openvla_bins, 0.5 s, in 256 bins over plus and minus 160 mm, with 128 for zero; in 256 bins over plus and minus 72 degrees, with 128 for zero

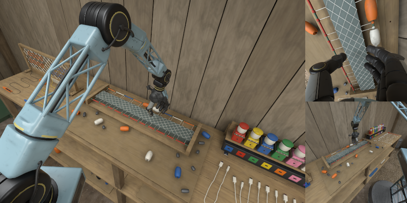R 23 62 1084, -10 77 63, 75 -36 55, 57, tips 0 -41 176, 30 38 178, 0 39 178, -30 38 178. Base. Camera 878, 7 -76 -65

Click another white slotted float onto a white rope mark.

114 186 58 124 164 158 125 128 125 128 128 132 128 128 130 128 128 132 128 128 128 128
